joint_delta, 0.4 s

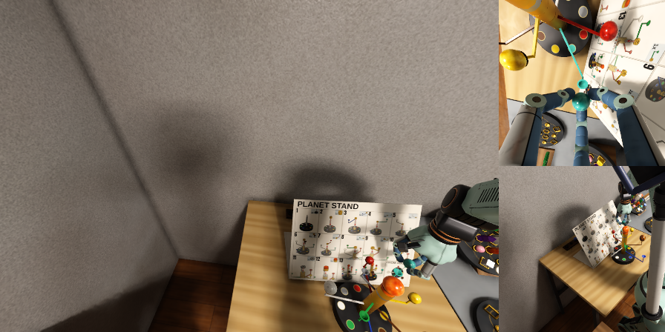R joints 30 14 114 5 46 -19, 359 -212 185, -1 0 -100, 97 -24 -1, 23, tips 0 -20 146, 16 9 147, -17 10 146. Torso joints 288. Base. Camera 58 221 733, 79 10 -61, 12 -99 0

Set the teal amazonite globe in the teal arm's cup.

R494527510502462502485t500505498i495496498m505498498 B500500500
